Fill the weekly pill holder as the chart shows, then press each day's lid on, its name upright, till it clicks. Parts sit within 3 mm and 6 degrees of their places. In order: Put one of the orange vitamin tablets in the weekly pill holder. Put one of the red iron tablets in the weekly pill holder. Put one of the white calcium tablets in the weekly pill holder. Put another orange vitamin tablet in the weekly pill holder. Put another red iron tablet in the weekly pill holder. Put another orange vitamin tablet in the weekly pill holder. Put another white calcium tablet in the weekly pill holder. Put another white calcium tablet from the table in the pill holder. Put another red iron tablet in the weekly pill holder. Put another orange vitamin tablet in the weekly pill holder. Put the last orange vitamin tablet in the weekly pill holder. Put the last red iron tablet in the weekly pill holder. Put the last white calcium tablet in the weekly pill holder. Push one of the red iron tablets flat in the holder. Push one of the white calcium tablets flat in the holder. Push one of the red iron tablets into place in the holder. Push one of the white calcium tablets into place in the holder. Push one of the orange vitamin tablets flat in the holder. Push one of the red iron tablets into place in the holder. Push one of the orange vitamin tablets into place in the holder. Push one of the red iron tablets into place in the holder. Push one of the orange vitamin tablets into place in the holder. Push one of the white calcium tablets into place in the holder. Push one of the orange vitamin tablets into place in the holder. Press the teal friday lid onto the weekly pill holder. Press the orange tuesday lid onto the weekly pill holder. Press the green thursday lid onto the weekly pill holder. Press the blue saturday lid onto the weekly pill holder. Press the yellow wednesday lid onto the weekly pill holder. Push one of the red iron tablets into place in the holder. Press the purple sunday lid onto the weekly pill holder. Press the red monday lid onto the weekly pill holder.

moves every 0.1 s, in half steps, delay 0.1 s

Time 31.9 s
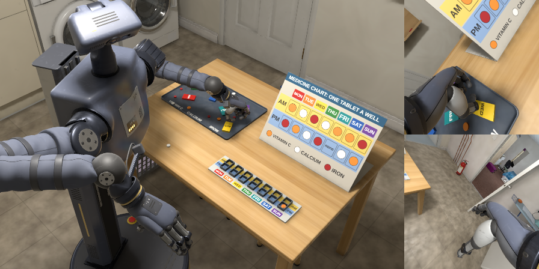C542 R479713402500600500594500467096t515488623i521606624m504606625r487607622l472604602e376662404 L539802613500600499406500467009t517470606i518436608m506456574r490460566l479461559e442746637

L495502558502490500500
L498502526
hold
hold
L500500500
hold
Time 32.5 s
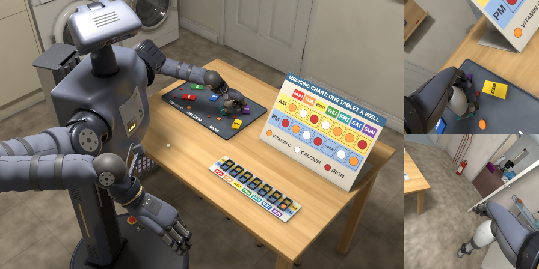C542 R479713402500600500594500467096t515488623i521606624m504606625r487607622l472604602e376662404 L537802624500600500408500461009t517470606i518436608m506456574r490460566l479461559e438743639

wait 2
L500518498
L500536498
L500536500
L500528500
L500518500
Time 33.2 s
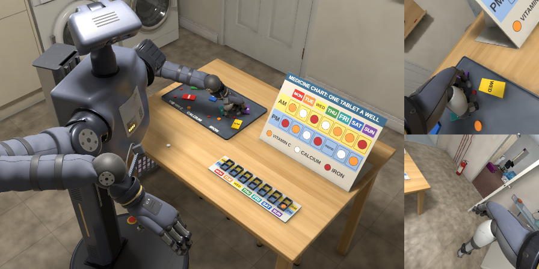C542 R479713402500600500594500467096t515488623i521606624m504606625r487607622l472604602e376662404 L537808624500600500408500461009t517470606i518436608m506456574r490460566l479461559e438745637

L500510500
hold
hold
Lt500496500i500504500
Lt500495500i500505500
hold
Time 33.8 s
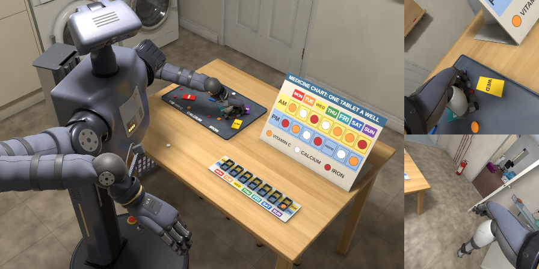C542 R479713402500600500594500467096t515488623i521606624m504606625r487607622l472604602e376662404 L537810624500600500408500461008t517469606i518437608m506456574r490460566l479461559e438746636

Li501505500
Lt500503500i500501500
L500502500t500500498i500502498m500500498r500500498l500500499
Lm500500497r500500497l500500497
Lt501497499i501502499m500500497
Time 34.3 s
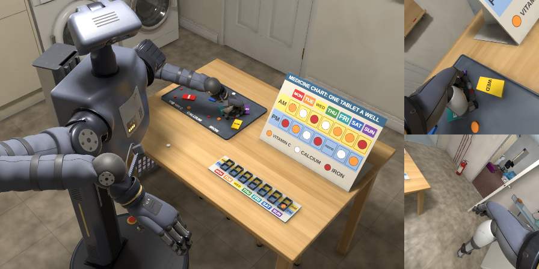C542 R479713402500600500594500467096t515488623i521606624m504606625r487607622l472604602e376662404 L537810624500600500408500461004t517467606i518441608m506456574r490460566l479461559e438746636

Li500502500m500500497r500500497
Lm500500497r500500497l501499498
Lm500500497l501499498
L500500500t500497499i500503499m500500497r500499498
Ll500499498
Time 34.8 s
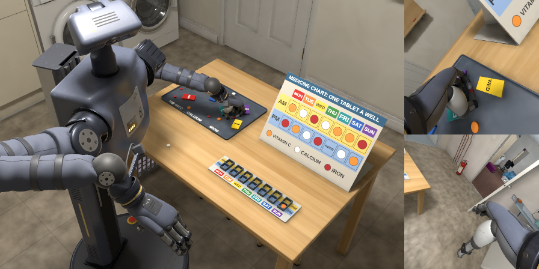C542 R479713402500600500594500467096t515488623i521606624m504606625r487607622l472604602e376662404 L537810623500600500408500461002t518466606i518442607m507456569r490460561l479460556e438746636

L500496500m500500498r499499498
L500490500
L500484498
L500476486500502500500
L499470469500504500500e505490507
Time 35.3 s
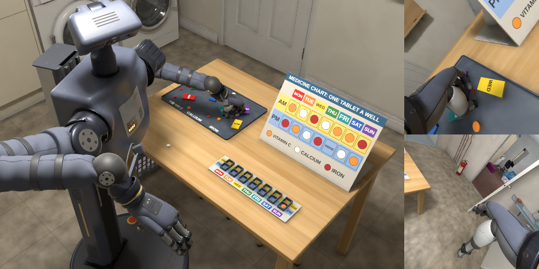C542 R479713402500600500594500467096t515488623i521606624m504606625r487607622l472604602e376662404 L537809623500600500408500461002t518466606i518443607m507456566r490459559l479459553e438746637

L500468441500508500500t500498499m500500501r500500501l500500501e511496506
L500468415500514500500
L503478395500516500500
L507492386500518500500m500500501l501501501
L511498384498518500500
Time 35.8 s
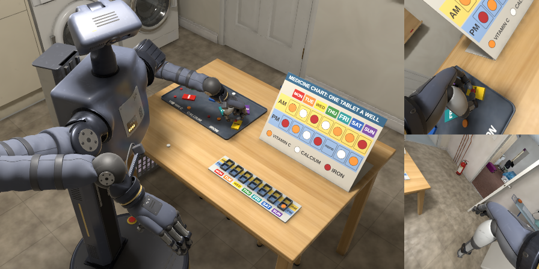C542 R479713402500600500594500467096t515488623i521606624m504606625r487607622l472604602e376662404 L537801605500600500405500470002t518466606i518443607m507456567r490459560l478459554e443747637

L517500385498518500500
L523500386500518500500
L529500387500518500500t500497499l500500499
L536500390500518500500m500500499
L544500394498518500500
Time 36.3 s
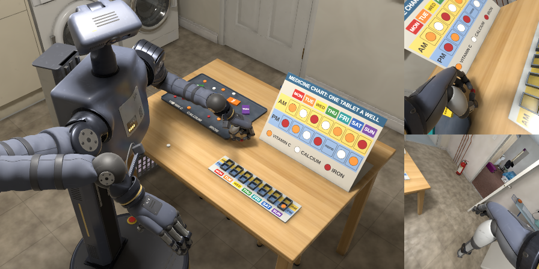C542 R479713402500600500594500467096t515488623i521606624m504606625r487607622l472604602e376662404 L543801574500600501401500486001t518466606i518443607m507456568r490459560l479460555e459760626

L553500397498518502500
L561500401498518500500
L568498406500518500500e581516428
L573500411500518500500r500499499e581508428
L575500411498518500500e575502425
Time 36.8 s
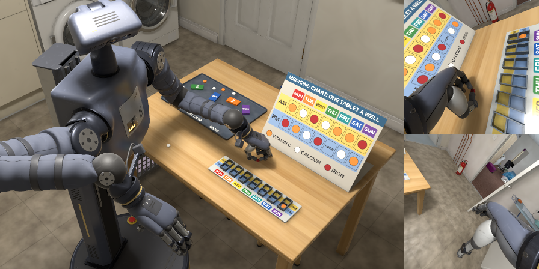C542 R479713402500600500594500467096t515488623i521606624m504606625r487607622l472604602e376662404 L557801547500600501400500503001t518466606i518442607m507456567r490459560l478460554e480769607

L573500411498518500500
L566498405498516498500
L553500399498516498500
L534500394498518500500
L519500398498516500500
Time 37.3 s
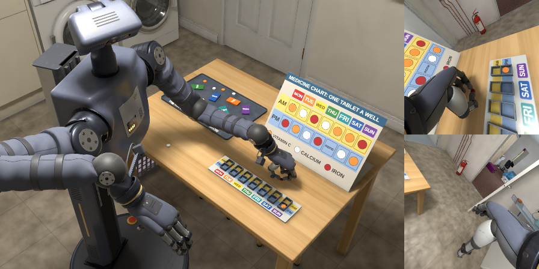C542 R479713402500600500594500467096t515488623i521606624m504606625r487607622l472604602e376662404 L576801521500600500402500520001t518466606i518442607m507456567r490458559l478460554e499768585

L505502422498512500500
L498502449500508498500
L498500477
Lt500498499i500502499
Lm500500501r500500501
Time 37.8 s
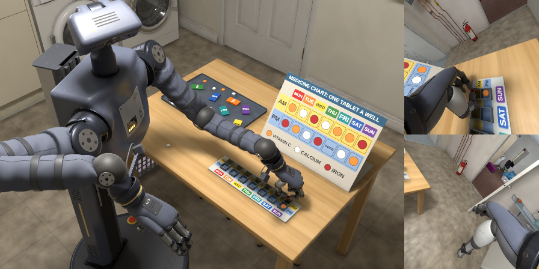C542 R479713402500600500594500467096t515488623i521606624m504606625r487607622l472604602e376662404 L578801503500600501404500530001t518466606i518442607m507456567r490458559l478460554e504766571

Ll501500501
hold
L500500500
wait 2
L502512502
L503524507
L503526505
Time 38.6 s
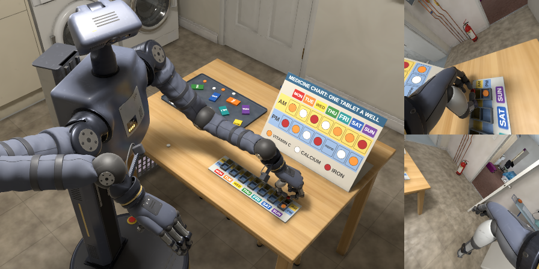C542 R479713402500600500594500467096t515488623i521606624m504606625r487607622l472604602e376662404 L578802503500600500404500529001t518466606i518442607m507456567r490458560l479460555e504766572

L502518502i500502500
Lt500499500i500501500
L500502500t500501500i500499500
Lt500503500i500498499
Lt500504500i500496500
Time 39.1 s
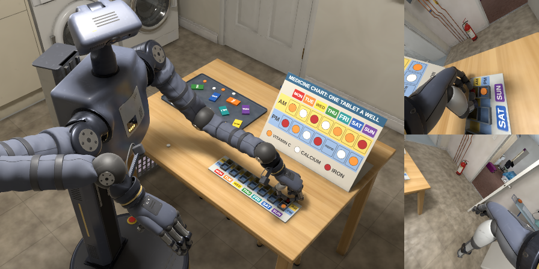C542 R479713402500600500594500467096t515488623i521606624m504606625r487607622l472604602e376662404 L578806503500600500404500529001t518466606i518442608m507456568r490458560l479460555e503767572

Li499495500m500500503r500500502l500500502
Lm500500505
Lm500500505l500500503
Lr500500502
Lm500500502r500500502l500500502
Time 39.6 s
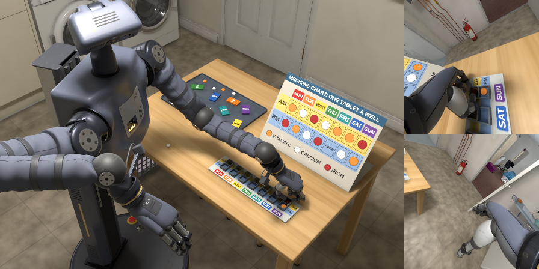C542 R479713402500600500594500467096t515488623i521606624m504606625r487607622l472604602e376662404 L579806503500600500404500529008t518469606i518437608m507457572r490458562l479460557e503767572

hold
Lr500501501
Lr500501501l500501501
Lt500502500i500498500
L500492500r500501501l501501501
L497484504r500501501
L493476515498498500500
L485476530498492502500
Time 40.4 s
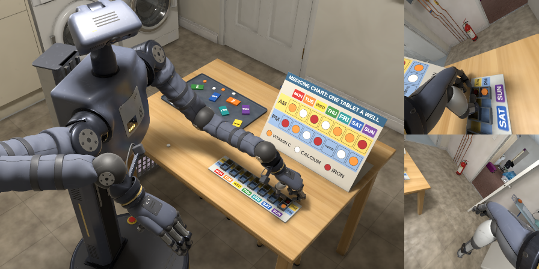C542 R479713402500600500594500467096t515488623i521606624m504606625r487607622l472604602e376662404 L578804504500600500404500529011t518471606i518435608m507457574r490460565l479461560e503767572

L470484558500484502500
L458496584502480500500e463516567
L449500603500476500500e450516581
L445500613500472500500e442514584
L446500617500470500500
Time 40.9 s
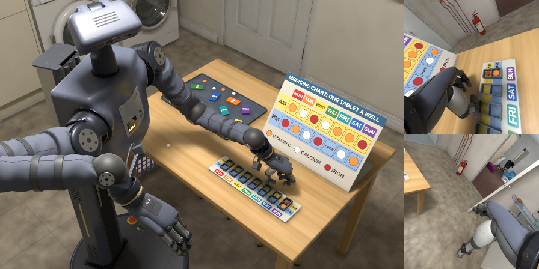C542 R479713402500600500594500467096t515488623i521606624m504606625r487607622l472604602e376662404 L570801521500600500401500515011t518471606i518435608m507457574r490460566l479461560e495770586

L446502617500470500500
L448502617502470502500
L450500618502470502500
L450500618500472500500
L450502619500472500500
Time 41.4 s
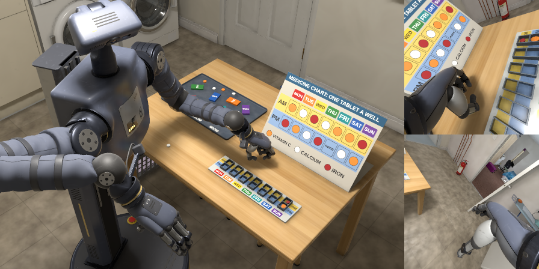C542 R479713402500600500594500467096t515488623i521606624m504606625r487607622l472604602e376662404 L556801553500600499401500487011t518471606i518435608m507457574r490460566l479461560e477770608

L452502620502470502500e430464570
L456500620502470502500
L456500618502472500500
L456502618500472500500
L458500621500470500500
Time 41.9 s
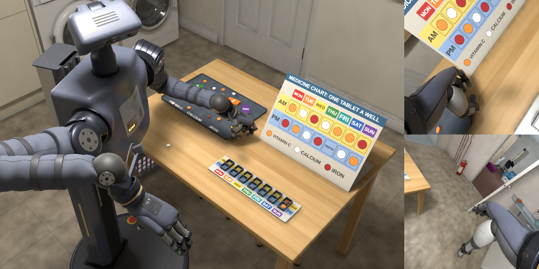C542 R479713402500600500594500467096t515488623i521606624m504606625r487607622l472604602e376662404 L543801585500600499408500461011t518471606i518435608m507457574r490460566l479461560e456761626

L460500621502470500500
L460502619502470500500
L462502621502472500500e439468512
L464500622502472500500e446470509
L464500622500470500500e455476503
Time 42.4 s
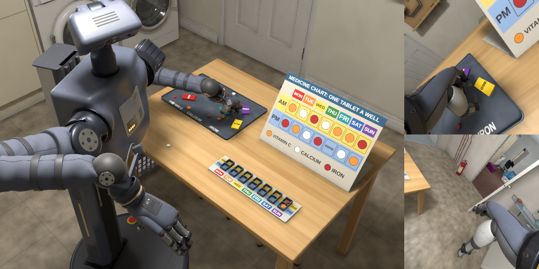C542 R479713402500600500594500467096t515488623i521606624m504606625r487607622l472604602e376662404 L532801618501600499422500438011t518471606i518435608m507457574r490460566l479461560e436751632

L466500622500470500500
L465500624502470500500
L467502624502472500500
L470504623500472500500e493486507
L472504619502472500500e502488511
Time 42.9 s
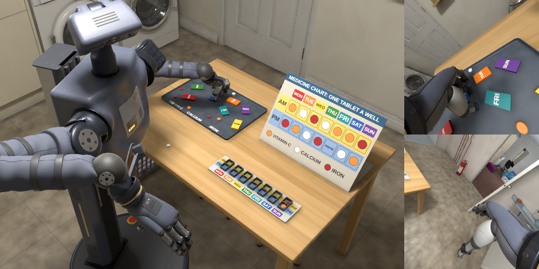C542 R479713402500600500594500467096t515488623i521606624m504606625r487607622l472604602e376662404 L522801651501600500442500419011t518471606i518435608m507457574r490460566l479461560e426747632

L476504612502474500500e509492510
L480504586500480500500
L487504555502486500500
L496502526502492500500
hold
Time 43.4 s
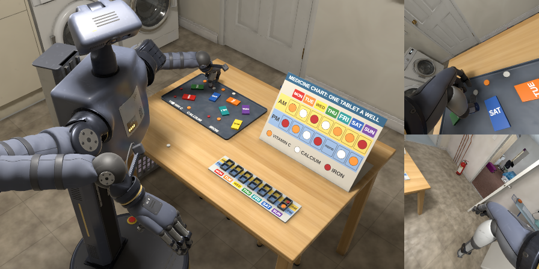C542 R479713402500600500594500467096t515488623i521606624m504606625r487607622l472604602e376662404 L516802677500600499460500409011t518471606i518435608m507457574r490460566l479461560e428744634

hold
hold
hold
L498518500
L498536500
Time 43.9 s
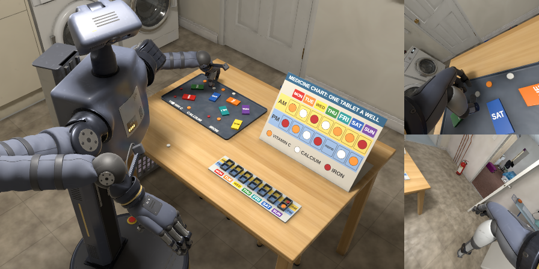C542 R479713402500600500594500467096t515488623i521606624m504606625r487607622l472604602e376662404 L516802678500600500461500408011t518471606i518435608m507457574r490460566l479461560e428745634

L498538500
L500528500
L500518500
L500510500
L500504500
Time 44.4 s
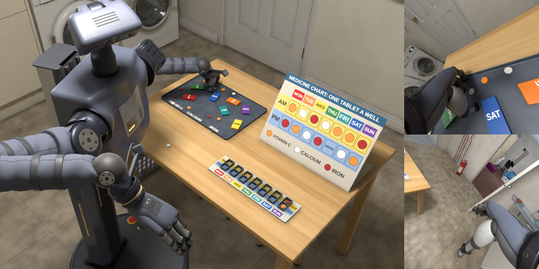C542 R479713402500600500594500467096t515488623i521606624m504606625r487607622l472604602e376662404 L516810678500600500461500408011t518471606i518435608m507457574r490460566l479461560e429748632

hold
Lt500496500i500504500
Lt500495500i500505500
hold
Li501505500
Lt500502500i500501500
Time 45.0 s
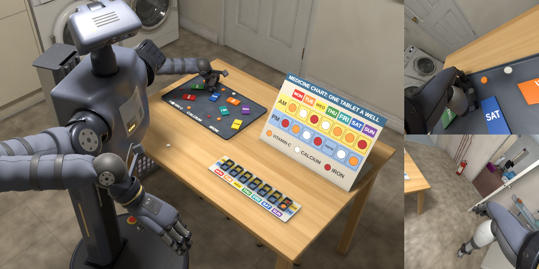C542 R479713402500600500594500467096t515488623i521606624m504606625r487607622l472604602e376662404 L516810678500600500461500408005t518467606i518439608m507457574r490460566l479461560e429748632

Lt500500499i500502499m500500498r500500499l500499498
Lm500500497r500500497l500500497
Lt500497499i500503499m500500497
Lm500500497r500500497l500500497
Lm500500497r500500497
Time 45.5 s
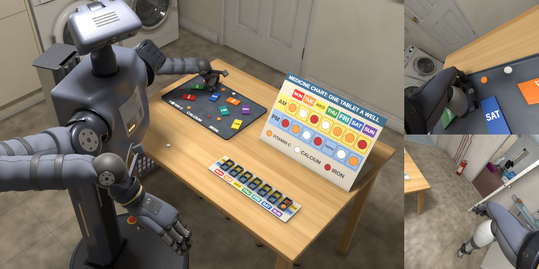C542 R479713402500600500594500467096t515488623i521606624m504606625r487607622l472604602e376662404 L516811678500600500461500408005t518468606i518440607m507457571r490460563l479461557e429748632

Lt500497499m500500497l501499498
Li500503499m500500497r500499498l501499498
Lm500499498
L500500500
L500496500r499499499l500499499
L500490500
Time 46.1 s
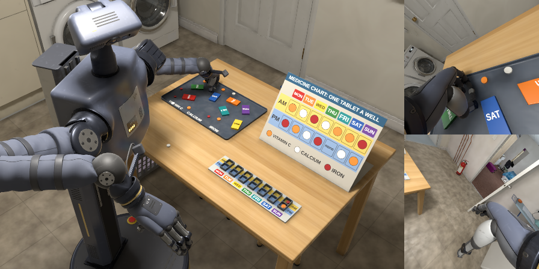C542 R479713402500600500594500467096t515488623i521606624m504606625r487607622l472604602e376662404 L516810678500600500461500408004t517467606i518441608m507456566r490459560l479460554e429748632

L500484498500502500500
L500476486500504500500i501504499
L499470467500508500500i501503499e483484503
L500468435500514500500m500500501l500501501e476484500
L501470407500520500500r500500501e471506481
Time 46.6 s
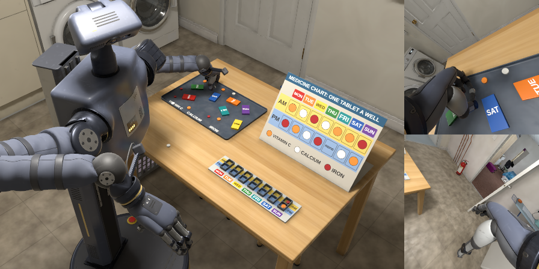C542 R479713402500600500594500467096t515488623i521606624m504606625r487607622l472604602e376662404 L516805674500600500458500409004t517467606i518441608m507456566r490459559l479459553e427746633

L504480387500526500500e473526465
L508490378500528500500t501498499
L512498376500530502500
L514502377498530502500
L518502377498530500500e507514493
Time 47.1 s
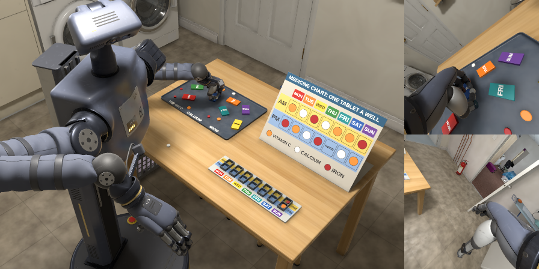C542 R479713402500600500594500467096t515488623i521606624m504606625r487607622l472604602e376662404 L518801645500600501438501422004t518467606i519441608m507456567r490459560l478460554e421749626

L520500376498528500500e517516497
L524500376498528500500r500499499e531522497
L528500377500530500500m500500499l501500499e543528497
L534500380500530500500t500497499e556532495
L539500383498528500500
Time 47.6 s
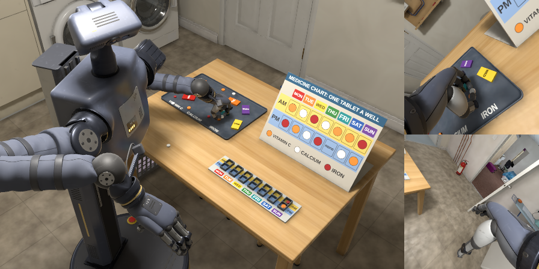C542 R479713402500600500594500467096t515488623i521606624m504606625r487607622l472604602e376662404 L524801611500600501419501441004t518467606i519441608m507456567r490458559l478460554e427755625

L547500384498528502500
L551500387500530502500
L559500390500530500500
L564500393498528500500
L568500396498528500500
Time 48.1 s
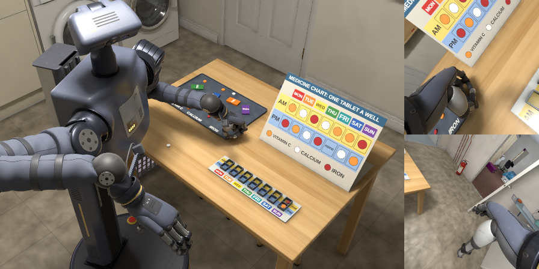C542 R479713402500600500594500467096t515488623i521606624m504606625r487607622l472604602e376662404 L537801580500600501406500465004t518467607i519441608m507456566r490458559l479460554e449766619

L570500396498530500500
L572500396498530500500
L570500396498530500500e589510442
L564498393498528500500e583506439
L555500389498528500500
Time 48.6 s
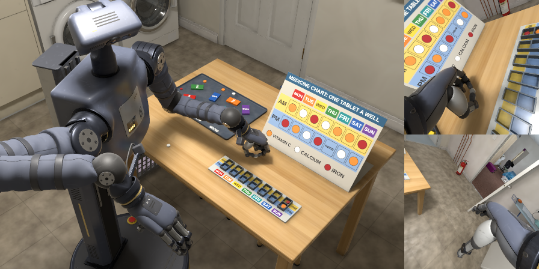C542 R479713402500600500594500467096t515488623i521606624m504606625r487607622l472604602e376662404 L556801551500600500400500492004t518467607i519441608m507456566r490458559l479460554e474773604

L541500383498530500500
L528500379498530500500
L512500378498528500500
L500500387498526500500
L494500414498520498500
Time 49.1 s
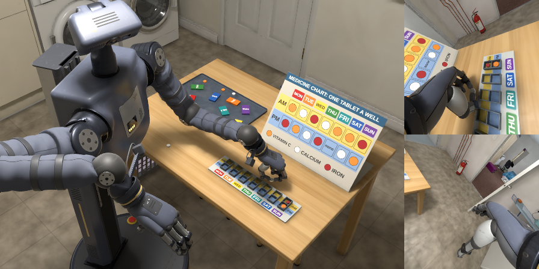C542 R479713402500600500594500467096t515488623i521606624m504606625r487607622l472604602e376662404 L566801520499600500402499519004t518467607i519441608m507456566r490458559l479460554e491773584

L493500444498512498500t500498499
L494500475500506500500
Lm500500501r500500501l500500501
L500502500
hold
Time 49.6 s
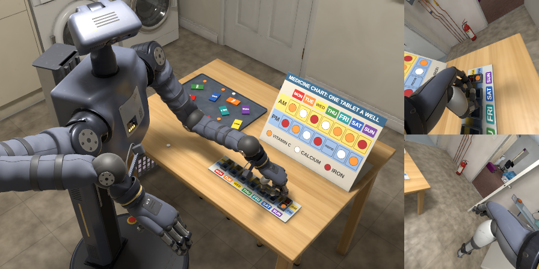C542 R479713402500600500594500467096t515488623i521606624m504606625r487607622l472604602e376662404 L565801506500600500405500530004t518467607i519441608m507456566r490458559l479460554e494772576

hold
hold
L500512502
L502524502
L502526502
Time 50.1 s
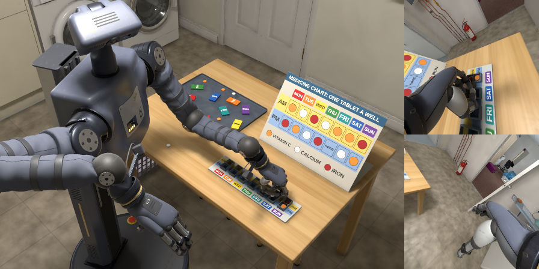C542 R479713402500600500594500467096t515488623i521606624m504606625r487607622l472604602e376662404 L565803506500600500405500530004t518467607i519441608m507456567r490458560l478460554e493773576

L500518502i500502499
Lt500499500i500501500
L500502500t500501500i500499500
Lt500503500i500498500
Lt500504501i500496500
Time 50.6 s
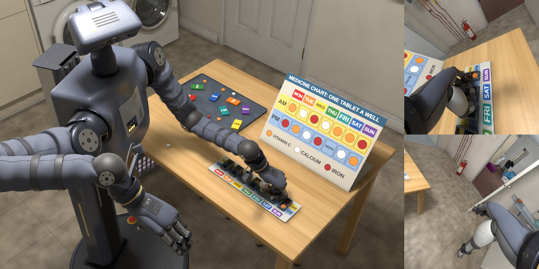C542 R479713402500600500594500467096t515488623i521606624m504606625r487607622l472604602e376662404 L565806506500600500404500530005t518468607i519441608m507456567r490458560l478460554e492773576

Lt500504500i499494500m500500502r500501502l500500501
Lm500501504r500501503l500500502
Ll501501502
Lm500500503r500500502l501501503
Lm500500503r500500502
